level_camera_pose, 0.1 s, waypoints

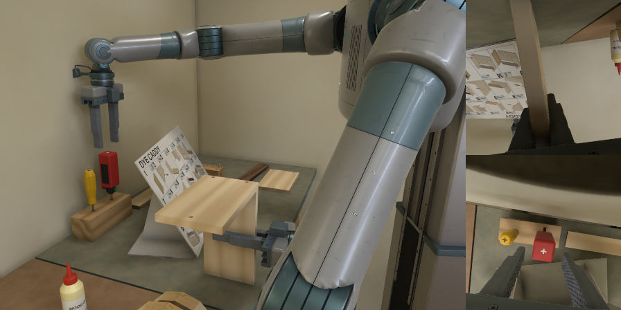R -377 274 1016, -4 100 1, 34 0 94, 62. L -28 419 732, -94 1 35, -35 0 -94, 15. Base. Camera 538, 0 30 95, 100 0 0
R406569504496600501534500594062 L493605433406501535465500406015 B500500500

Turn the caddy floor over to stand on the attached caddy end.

R406569504496600502534500594062 L493600433406501535465494406000
